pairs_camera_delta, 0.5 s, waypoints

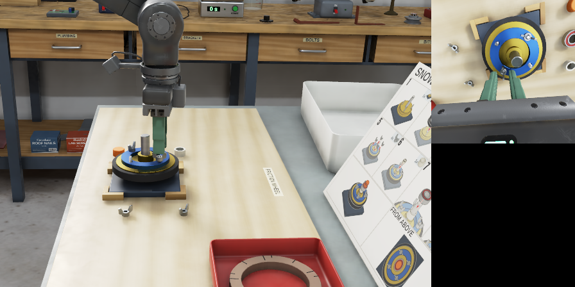R -103 1 1061, -4 93 37, 3 -37 93, 20. Base. Camera 500, 4 -93 -37

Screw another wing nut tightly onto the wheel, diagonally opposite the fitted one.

position x=-2 y=+17 z=+7 rotation rx=+0.0 ry=+0.2 rz=+0.1 | base forward=+0 left=+0 turn_left=+0.0
